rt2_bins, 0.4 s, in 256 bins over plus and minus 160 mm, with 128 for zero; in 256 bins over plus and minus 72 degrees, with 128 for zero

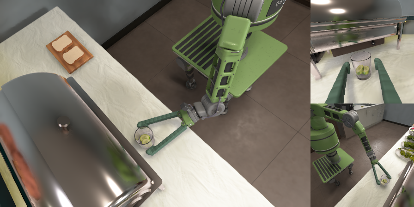R 193 -840 46, -36 -89 -27, -93 38 0, 106. Camera 507 -902 927, -41 21 -89, 66 74 -14

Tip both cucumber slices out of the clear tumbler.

0 128 128 128 128 128 128 135
